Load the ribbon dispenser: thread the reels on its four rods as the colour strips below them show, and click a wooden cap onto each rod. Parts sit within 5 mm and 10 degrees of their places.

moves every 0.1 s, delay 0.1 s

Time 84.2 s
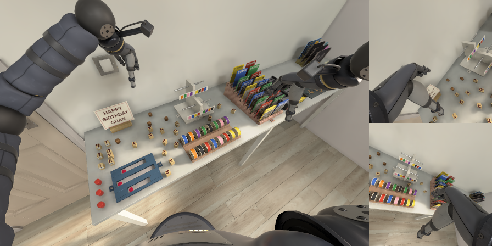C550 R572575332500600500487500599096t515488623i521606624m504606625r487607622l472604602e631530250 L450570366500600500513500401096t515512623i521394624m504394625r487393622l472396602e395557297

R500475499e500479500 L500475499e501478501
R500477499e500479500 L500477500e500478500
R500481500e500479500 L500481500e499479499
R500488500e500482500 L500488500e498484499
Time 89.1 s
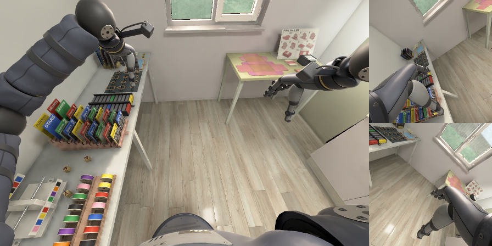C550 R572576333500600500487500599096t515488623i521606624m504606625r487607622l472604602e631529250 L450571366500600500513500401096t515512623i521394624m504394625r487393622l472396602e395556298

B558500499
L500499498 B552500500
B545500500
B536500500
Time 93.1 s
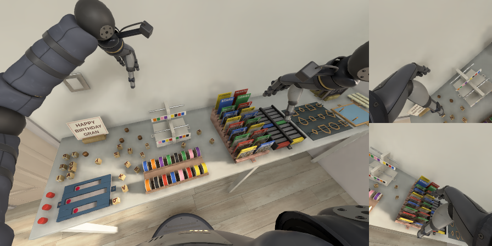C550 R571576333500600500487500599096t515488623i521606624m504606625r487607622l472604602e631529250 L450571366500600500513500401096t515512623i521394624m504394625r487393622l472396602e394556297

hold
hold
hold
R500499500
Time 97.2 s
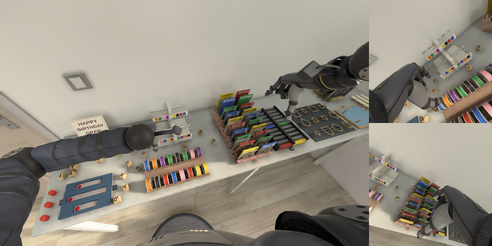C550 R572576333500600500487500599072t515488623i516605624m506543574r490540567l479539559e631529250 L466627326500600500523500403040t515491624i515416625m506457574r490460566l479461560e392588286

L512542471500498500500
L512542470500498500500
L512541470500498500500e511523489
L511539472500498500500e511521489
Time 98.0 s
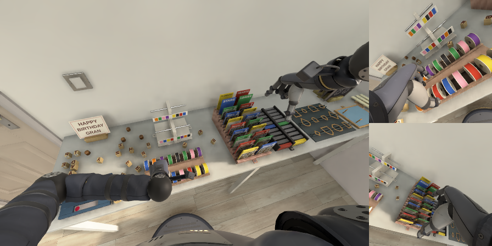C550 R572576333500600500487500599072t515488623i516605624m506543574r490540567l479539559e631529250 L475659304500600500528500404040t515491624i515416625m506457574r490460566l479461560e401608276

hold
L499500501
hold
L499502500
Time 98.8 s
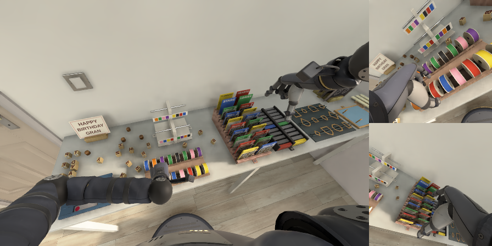C550 R572576333500600500487500599072t515488623i516605624m506543574r490540567l479539559e631529250 L475663303500600500528500404040t515491624i515416625m506457574r490460566l479461560e401609275

L499514500
L500509500t500492500i501507500
L501504500t500498500i501501500
L500502500t500492500i501506500m500500499r500500499l500500499e501499503
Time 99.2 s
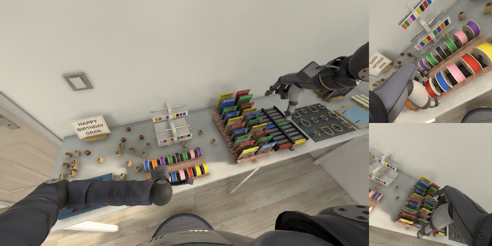C550 R572576333500600500487500599072t515488623i516605624m506543574r490540567l479539559e631529250 L475669303500600500528500404035t515488625i515419625m506457574r490460566l479461560e402611273

Lt500501500i500505500m500499500
L500500500i500505500m500500501
Lt500500499i500501500m500500501
L500497500t500491499i500506499m500500499r500500499
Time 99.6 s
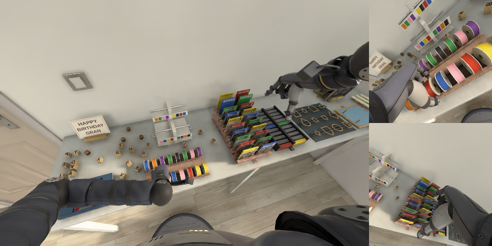C550 R571576333500600500487500599072t515488623i516605624m506543574r490540567l479539559e631529250 L475669303500600500528500404034t515488625i515423626m506456574r490460566l479461559e402610274

L500491500t501485498i501513498m500500497r500500497l501500497
L499480500t501482498i501517497
L498468501t501484498m500500497r500500497
L492465505501499500500t501482498i502519497m500500497r500500497l501499498e492487508
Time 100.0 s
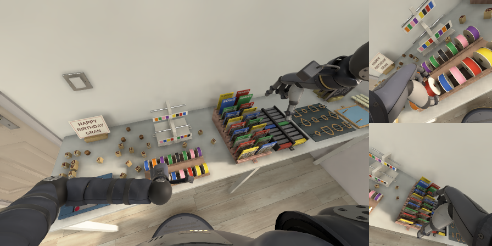C550 R572576333500600500487500599072t515488623i516605624m506543574r490540567l479539559e631529250 L475662303500600500528500404030t515485624i515423625m506456571r490460563l479461557e401610274

L482472512503500501500m500500497l500499498e485482506
L474481520505500502500m500500497r500500497l500500498e478481500
L471490529507500502500i502518496m500500497r500500497l500500498e477481497
L471495537508500502500e479481497
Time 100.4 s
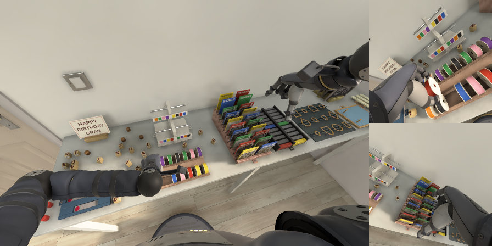C550 R572576333500600500487500599072t515488623i516605624m506543574r490540567l479539559e631529250 L466651311498600506528506404030t515485624i515424626m506456568r491460560l479460554e395603276

L474498542508500502500m500500497r500499498l500499498e484484498
L478500544508500502500e490487501
L481502545508500503500e495490503
L485503546508500503500t501481497m500499498r499499499l500499499e501494506
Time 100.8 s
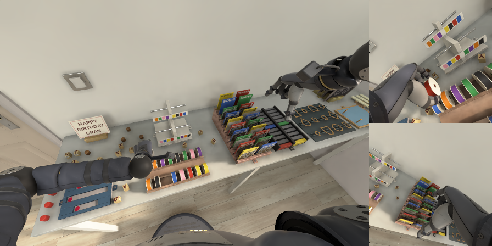C550 R572576333500600500487500599072t515488623i516605624m506543574r490540567l479539559e631529250 L455651330495598518528518406030t515486625i516425625m506456565r491459558l479459552e387595276

L489505547508500502500e506497509
L494507546508500502500e510500511
L498508544508500502500r500499499e515503512
L502508537507500501500e516505511
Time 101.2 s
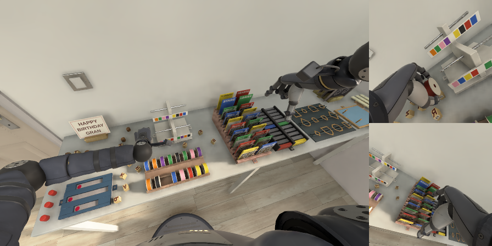C550 R572576333500600500487500599072t515488623i516605624m506543574r490540567l479539559e631529250 L451653351491595529527530409031t515486625i516425625m506455563r490458557l478459551e390594279

L504506525505500501500
L504503513503500501500
L502501505
hold
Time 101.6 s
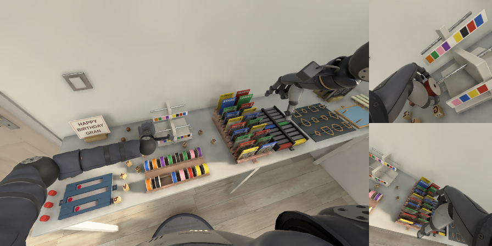C550 R571576332500600500487500599072t515488623i516605624m506543574r490540567l479539559e631529250 L451655361489593535526536411031t515486625i516425625m506455563r490458556l478459551e395595283

hold
L502500501500500501500
L505499502500499503500
L508499503499499503500
L511500503
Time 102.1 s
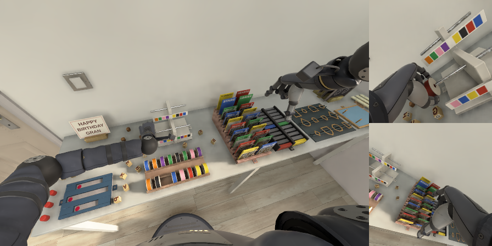C550 R572576333500600500487500599072t515488623i516605624m506543574r490540567l479539559e631529250 L453655361487593535526537411031t515486625i516425625m506455563r490458556l478459551e397596284

L516500505
L520500505t501486498i501513498
L519500505t500495500i500504500e517501510
L516500504t500501500i500499500
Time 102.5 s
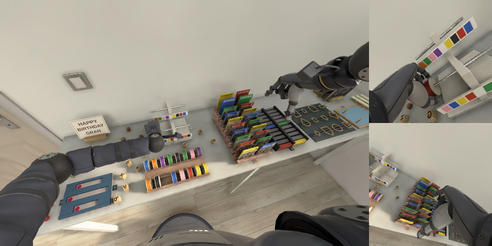C550 R572576333500600500487500599072t515488623i516605624m506543574r490540567l479539559e631529250 L459655364486593534526536411031t515486625i516424625m506455563r490458556l478459551e403598287

L509499503t500502500i500498500
L503498500t500503500i500497500
L501493498t500504500i500496500
L502487495t500504500i500495500m500501503r500501502l500501501
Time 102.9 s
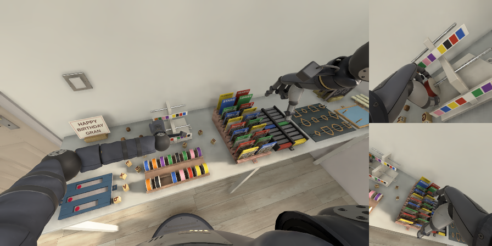C550 R571576332500600500487500599072t515488623i516605624m506543574r490540567l479539559e631529250 L464655365486593534526536410035t515488625i515422626m506455563r490458556l478459551e407598290

L505480490t500502500i500495500m500501507r500501504l501503503
L510477484499500500500m500502507l500502505
L519487477496500499500m500500506r500501506e505499504
L528499472494500498500m500500505l500500502e514505504
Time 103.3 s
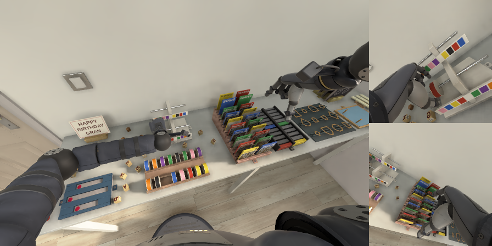C550 R572576333500600500487500599072t515488623i516605624m506543574r490540567l479539559e631529250 L466647360486593533526536410040t515491625i515416626m506457569r490459560l479461554e406596290

L533506470493500497500r500501505l501500502e520511502
L534510469493500497500r500500502e522513501
L535511468493500497500r500500502e524514500
L535510467493500497500m500500501l500500502e526514499
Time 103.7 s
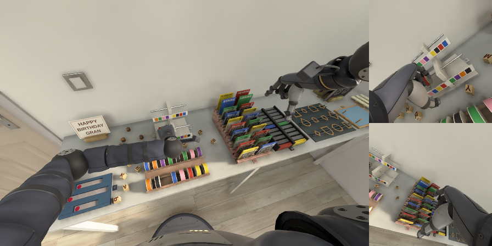C550 R571576333500600500487500599072t515488623i516605624m506543574r490540567l479539559e631529250 L480649347490597524527526407040t515491625i515416626m506457574r490460565l479461557e413600291

L535510467492500497500
L534511468492500497500
L534510468493500497500l500500501
L535510468493500497500e529512494
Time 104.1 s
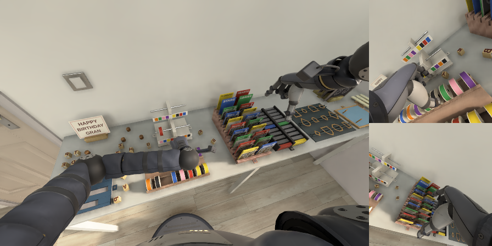C550 R572576333500600500487500599072t515488623i516605624m506543574r490540567l479539559e631529250 L496654332495599513528514405040t515491625i515416626m506457574r490460566l479461559e425607290

L533510470493500497500e528510494
L529509472493500498500e525510493
L522506479495500498500e519508494
L513504488497500499500
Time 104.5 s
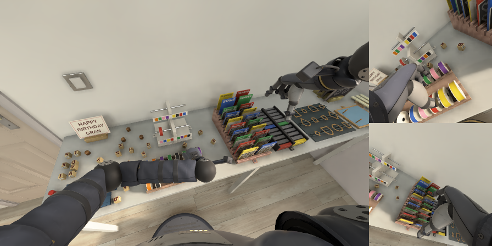C550 R571576333500600500487500599072t515488623i516605624m506543574r490540567l479539559e631529250 L510658318499600503529503404040t515491625i515416626m506457574r490460566l479461560e437612287

L505502495
L501501498
hold
hold
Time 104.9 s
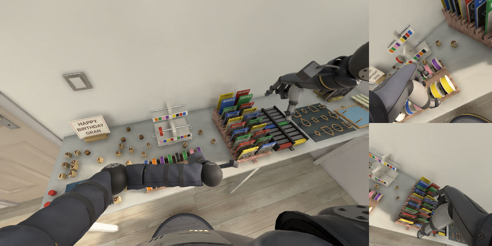C550 R572576333500600500487500599072t515488623i516605624m506543574r490540567l479539559e631529250 L514659315500600500529500404040t515491625i515416626m506457574r490460566l479461560e441613286

L499504500
L498509499
L498515499
L498518499
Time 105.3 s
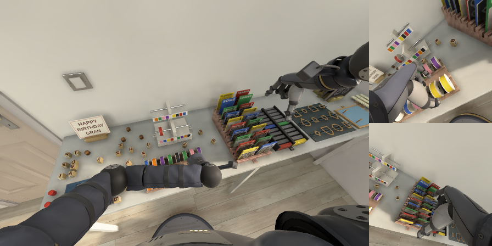C550 R572576333500600500487500599072t515488623i516605624m506543574r490540567l479539559e631529250 L514662314500600500529500404040t515491625i515416626m506457574r490460566l479461560e440614285

L498517499
L499512500t500497500i500503500
L500506500t500489500i500511500
L500503500
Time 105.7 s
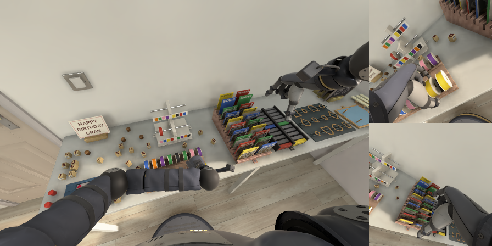C550 R572576333500600500487500599072t515488623i516605624m506543574r490540567l479539559e631529250 L513668314500600500529500404038t515490625i515417626m506457574r490460566l479461560e440616283

Lt500490500i500505500
Lt500499499i500504499
Lt501493499i501511498m500500498r500500498l500500498
L500499500t501487498i502518497m500500497r500500497l501500497
L500493500t501483498i502518497m500500497
L499484500t501481497i502518497m500500497r500500497l501499497e498494506
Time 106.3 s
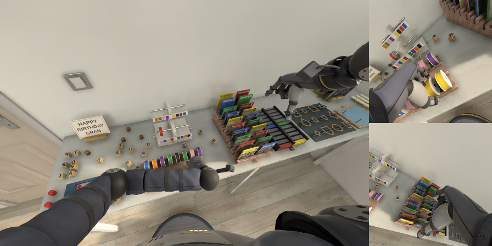C550 R572576333500600500487500599072t515488623i516605624m506543574r490540567l479539559e631529250 L513669314500600500529500404031t515486624i515424625m506457572r490460564l479461558e440616283

L496471501m500500497r500500497e495490510
L490464503501500500500m500500497l501500498e491490511
L476472506503500501500m500500497r500500497l500500498e478491508
L462483510504500501500e465491504
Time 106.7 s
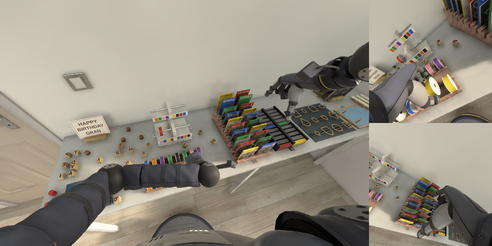C550 R571576333500600500487500599072t515488623i516605624m506543574r490540567l479539559e631529250 L511657315500600501529501404030t515485624i516424626m506457569r490460561l479460555e437613286

L453492512505500501500m500500497r500499497l500500498e456491500
L450497513505500502500e453490496
L449498514506500502500i501518496m500500497l500499498e453488494
L450499515506500502500m500499498r499499498e453486491
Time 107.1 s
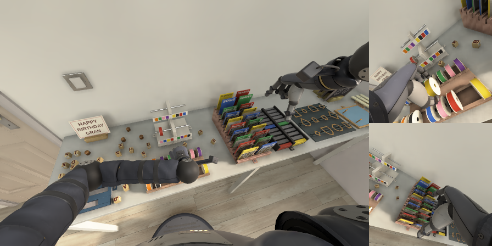C550 R572576333500600500487500599072t515488623i516605624m506543574r490540567l479539559e631529250 L492653320498600508528508404030t515485624i516424626m506457565r491459558l479460553e420609286

L451499518506500502500e456485489
L452499521506500502500e460483488
L455501526507500502500t501482497m500499499r500498499l500499499e465483489
L459502532507500502500e473484491
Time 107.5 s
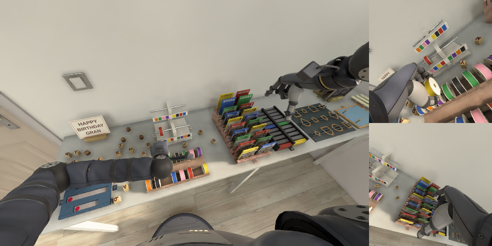C550 R572576333500600500487500599072t515488623i516605624m506543574r490540567l479539559e631529250 L470652328495598517528518406031t515485624i514424625m506456563r490459556l478459551e400602282

L466503538507500502500e482488495
L473504542508500502500e491491500
L482505545508500502500e501495505
L490505544506500502500e509498509
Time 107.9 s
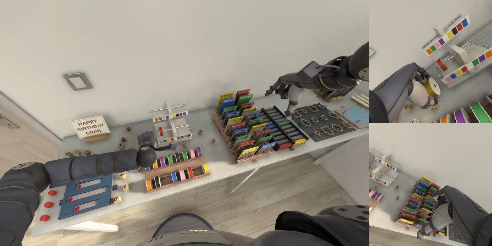C550 R571576333500600500487500599072t515488623i516605624m506543574r490540567l479539559e631529250 L454653345492596528527529408031t515486624i514424625m506455563r490457556l478458550e391596279

L496504534504500501500e511500510
L500503521503500501500
L502501509
hold
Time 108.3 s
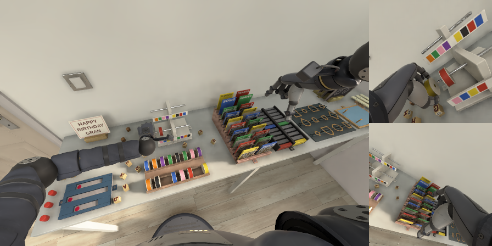C550 R571576332500600500487500599072t515488623i516605624m506543574r490540567l479539559e631529250 L451655360490593534526536410031t515486624i514424625m506455563r490457556l478458550e395595283

hold
L500500500
L501500500
L504500501
